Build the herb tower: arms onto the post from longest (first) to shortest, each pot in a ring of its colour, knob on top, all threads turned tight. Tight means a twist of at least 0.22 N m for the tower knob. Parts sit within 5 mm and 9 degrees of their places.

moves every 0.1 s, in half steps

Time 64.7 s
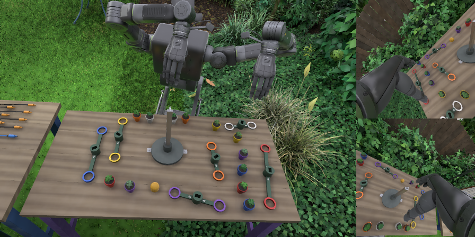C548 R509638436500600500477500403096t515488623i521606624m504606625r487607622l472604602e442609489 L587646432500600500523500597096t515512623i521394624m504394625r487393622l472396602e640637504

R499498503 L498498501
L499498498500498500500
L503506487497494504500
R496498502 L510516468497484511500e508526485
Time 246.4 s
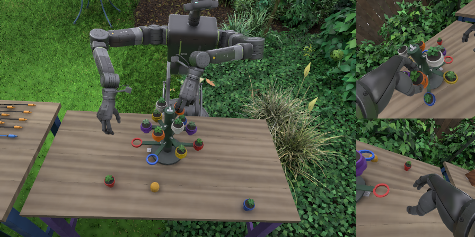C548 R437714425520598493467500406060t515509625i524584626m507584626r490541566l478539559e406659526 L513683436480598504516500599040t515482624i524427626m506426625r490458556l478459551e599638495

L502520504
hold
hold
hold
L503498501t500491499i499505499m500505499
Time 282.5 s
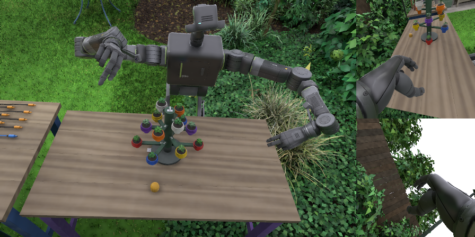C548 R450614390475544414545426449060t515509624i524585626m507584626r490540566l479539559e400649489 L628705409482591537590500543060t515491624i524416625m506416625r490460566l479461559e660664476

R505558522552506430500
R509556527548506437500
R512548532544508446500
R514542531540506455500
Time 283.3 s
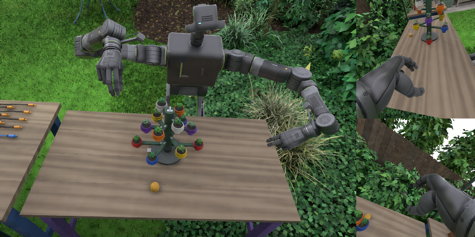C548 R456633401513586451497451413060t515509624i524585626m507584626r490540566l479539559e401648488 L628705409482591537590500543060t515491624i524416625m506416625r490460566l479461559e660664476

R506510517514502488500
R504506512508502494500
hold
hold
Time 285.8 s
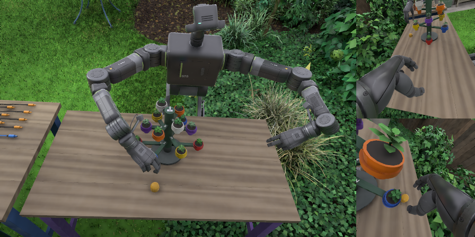C548 R484715373508600500587493450058t515511624i524584626m506584625r490540566l479539560e423669451 L628705409482591537590500543060t515491624i524416625m506416625r490460566l479461559e660664476

R532598466497468513500
R527590470498474510500
R519574479499484507500
R511554487
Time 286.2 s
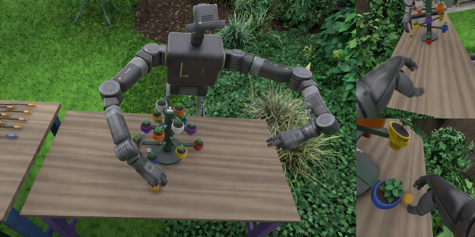C548 R489731367501600500594499466058t515511624i524584626m506584625r490540566l479539560e436677443 L628705409482591537590500543060t515491624i524416625m506416625r490460566l479461559e660664476

R504526495
R502508499
hold
hold
hold
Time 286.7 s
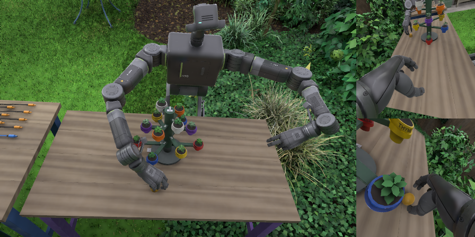C548 R490737366500600500595500467058t515511624i524584626m506584625r490540566l479539560e438679442 L628705409482591537590500543060t515491624i524416625m506416625r490460566l479461559e660664476

R496518502m500499500
R496538500t500505500i500498500m500497500r500500499l500500499
R494548501t500502500m500498500
R498536501t500502500
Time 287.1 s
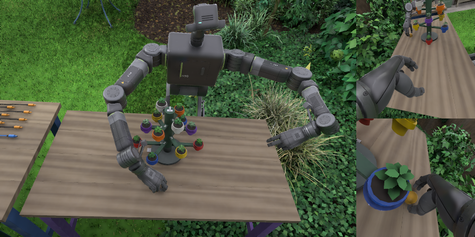C548 R490742365500600500595500467054t515513625i524582626m506582625r490540566l478539559e440682442 L628705409482591537590500543060t515491624i524416625m506416625r490460566l479461559e660664476

R499520503t501507499i500496499m500496499r500500499l501500499
Rt500501500i500499500m500499500r500500501l501500500
Rt500506500i500496500m500496500r500500499
Rt500497500i500499500m500500501r500500501l500500501
hold
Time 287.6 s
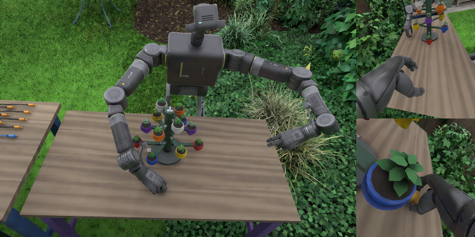C548 R490745366500600500595500467045t515518624i524578625m506578625r490540565l479539559e440684442 L628705409482591537590500543060t515491624i524416625m506416625r490460566l479461559e660664476

Rt500504500i500496500m500495500
R498500501t500505500i500495500
Rm500494499
Rt500504500i500496500m500494500
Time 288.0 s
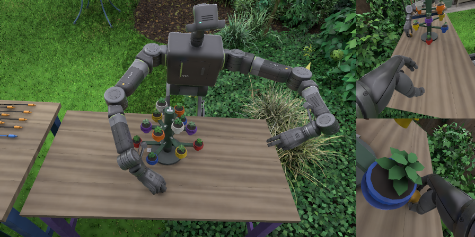C548 R490746365500600500595500467039t515520624i524574625m506573625r490540566l479539560e440684442 L628705409482591537590500543060t515491624i524416625m506416625r490460566l479461559e660664476

Ri500496500
Rt500499500i500496500m500501500
Rt500505499i500499500m500498499r500500499
Rt501511498i499497499m500495498r500500497l500500498
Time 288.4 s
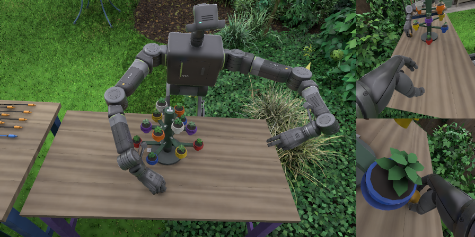C548 R490746365500600500595500467037t515519624i524572625m506572625r490540566l479539560e440684442 L628705409482591537590500543060t515491624i524416625m506416625r490460566l479461559e660664476

Rt501514497i499496499m500494498l501500497
Rt501512498r500500497
R497488504t501512498i500494499m500493498r500500497l501501497e498488496
R497468504r500500497
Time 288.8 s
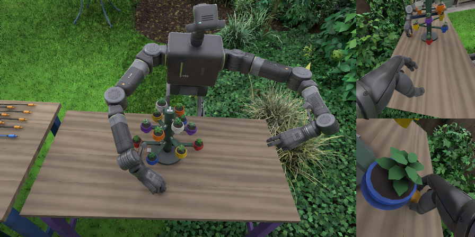C548 R490746365500600500595500467035t515521624i523572625m506571625r490540563l479539557e440684442 L628705409482591537590500543060t515491624i524416625m506416625r490460566l479461559e660664476

R498440501t500513498r500500497l500500498
R501414502500498500500i499494499r500500497l500500498
R499398503500496500500l500500498
R498386505500494500500t501514497i499493499r500501498l500501498
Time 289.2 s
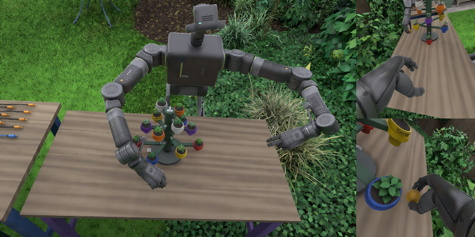C548 R490731365500600500595500468035t515521624i524572625m506571625r490540559l479540553e438677442 L628705409482591537590500543060t515491624i524416625m506416625r490460566l479461559e660664476

R500384509500494500500m500493498l500501498e496442500
R501382515500494500500r500501498e494438501
R504384525500494500500
R506384533500494500500
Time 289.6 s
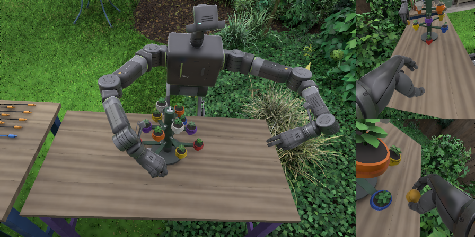C548 R490710368500600500596500472035t515522624i524572625m506571625r490541557l478541551e436666442 L628705409482591537590500543060t515491624i524416625m506416625r490460566l479461559e660664476

R509386540500494500500r499502499l500501499
R510390546500494500500e488446515
R510394551
R511394555500494500500
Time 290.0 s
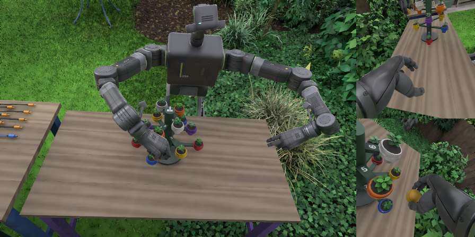C548 R493689376500600499597500476035t515522624i524572625m506571625r490543556l478542551e432656446 L628705409482591537590500543060t515491624i524416625m506416625r490460566l479461559e660664476

R513398561
R515402564502494499500
R515408569502494499500e489460519
R517412577502494499500e486458521
